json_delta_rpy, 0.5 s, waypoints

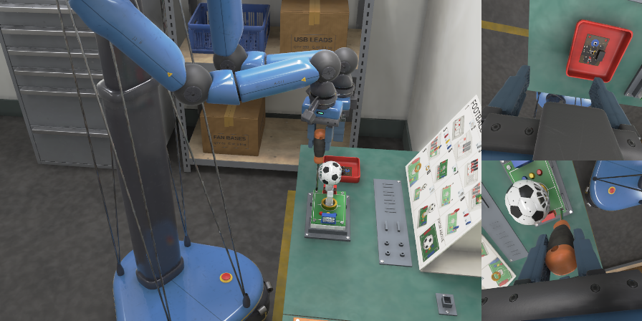R 419 207 204, 0 0 -100, -90 -43 0, 33. L 341 407 116, 0 0 -100, 59 -81 0, 84. Base. Camera 1123 -775 1045, -57 56 -60, 72 70 -3

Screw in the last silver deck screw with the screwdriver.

{"right": {"position": {"x": -0.9, "y": 0.0, "z": -6.3}, "rotation": {"roll": -0.2, "pitch": 0.3, "yaw": -44.1}, "grip": 0.00}, "left": {"position": {"x": 0.8, "y": 0.7, "z": -0.3}, "rotation": {"roll": -0.1, "pitch": 0.2, "yaw": 0.0}}, "base": {"forward": 0.0, "left": 0.1, "turn_left": 0.0}}
